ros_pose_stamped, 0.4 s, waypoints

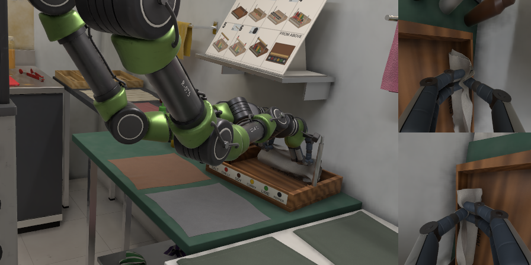R 827 35 96, 63 -2 -78, -75 -26 -60, 0, tips 0 -3 141, 12 7 145, -12 6 145. L 801 190 96, 59 22 -78, 80 0 60, 0, tips 0 5 141, 12 -7 144, -12 -7 144. Base. Camera -190 -854 532, 53 80 -28, 84 -53 10
right_pose: {position: {x: 0.8270, y: 0.0354, z: 0.0955}, orientation: {x: -0.747, y: 0.576, z: -0.270, w: 0.196}}
right_gripper: {position: 0.0000}
right_thumb: {thumb_x: 0.0000, thumb_y: -0.0031, thumb_z: 0.1409}
right_index: {index_x: 0.0115, index_y: 0.0066, index_z: 0.1448}
right_middle: {middle_x: -0.0115, middle_y: 0.0063, middle_z: 0.1445}
left_pose: {position: {x: 0.8014, y: 0.1899, z: 0.0956}, orientation: {x: 0.642, y: 0.691, z: 0.298, w: 0.148}}
left_gripper: {position: 0.0000}
left_thumb: {thumb_x: 0.0000, thumb_y: 0.0053, thumb_z: 0.1411}
left_index: {index_x: 0.0115, index_y: -0.0075, index_z: 0.1443}
left_middle: {middle_x: -0.0115, middle_y: -0.0065, middle_z: 0.1441}
base: {forward: 0.0000, left: 0.0000, turn_left: 0.000}

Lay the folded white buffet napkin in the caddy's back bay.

right_pose: {position: {x: 0.8021, y: 0.0313, z: 0.0724}, orientation: {x: -0.747, y: 0.576, z: -0.270, w: 0.197}}
right_thumb: {thumb_x: 0.0000, thumb_y: 0.0107, thumb_z: 0.1331}
right_index: {index_x: 0.0115, index_y: -0.0063, index_z: 0.1383}
right_middle: {middle_x: -0.0115, middle_y: -0.0074, middle_z: 0.1376}
left_pose: {position: {x: 0.7767, y: 0.1859, z: 0.0724}, orientation: {x: 0.642, y: 0.691, z: 0.298, w: 0.148}}
left_thumb: {thumb_x: 0.0000, thumb_y: -0.0083, thumb_z: 0.1337}
left_index: {index_x: 0.0115, index_y: 0.0056, index_z: 0.1382}
left_middle: {middle_x: -0.0115, middle_y: 0.0046, middle_z: 0.1389}
base: {forward: 0.0000, left: 0.0001, turn_left: 0.000}
